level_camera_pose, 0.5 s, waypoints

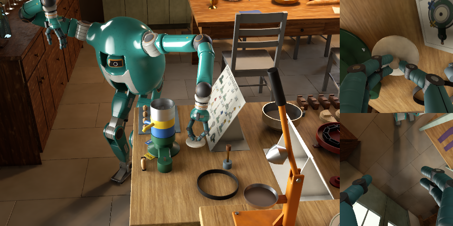R -617 757 2011, 1 100 -1, 80 -1 -60, 86, tips 0 -53 145, 12 51 147, -12 51 147. L 108 1053 1544, -13 97 -19, 93 5 -37, 8, tips 0 12 146, 12 -14 146, -12 -13 147. Base. Camera 1871, -1 51 86, 100 2 0
R346689753501600499580499440086t500500500i500500500m500500500 L527763636487597481593505463008t500500500i500500500m500500500 B500500500

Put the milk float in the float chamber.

R346689753501600499580499440087i500501500 L524730635483597484583505445000t500491496i500506498m500506498
